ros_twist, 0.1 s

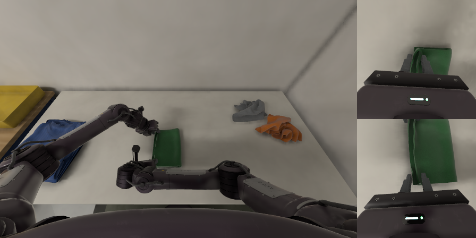R 379 132 840, 55 -24 -80, 0 -96 29, 26. L 557 133 838, 26 -33 -91, 0 -94 34, 26. Base. Head 0 52. Camera 131 2 1510, 61 0 -79, 0 -100 0

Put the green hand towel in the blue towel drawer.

right_twist: {linear: {x: -0.001, y: 0.052, z: 0.000}, angular: {x: 0.31, y: 0.04, z: 0.00}}
right_gripper: {position: 0.026}
left_twist: {linear: {x: 0.004, y: 0.049, z: -0.004}, angular: {x: 0.34, y: 0.00, z: 0.00}}
left_gripper: {position: 0.026}
cmd_vel: {linear: {x: 0.000, y: 0.000}, angular: {z: 0.00}}
head: {pan: 0.00, tilt: 0.00}
